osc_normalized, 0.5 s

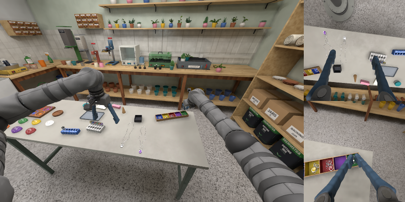R 843 -135 88, 56 7 -82, 34 -93 15, 3. L 475 360 210, 0 0 -100, 0 100 0, 124. Camera 107 17 625, 81 16 -56, 19 -98 0

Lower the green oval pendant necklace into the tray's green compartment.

[0.011, -0.001, -0.272, -0.001, -0.032, 0.000, 1.00, 0.000, 0.000, 0.000, 0.000, 0.000, 0.000, -1.00]
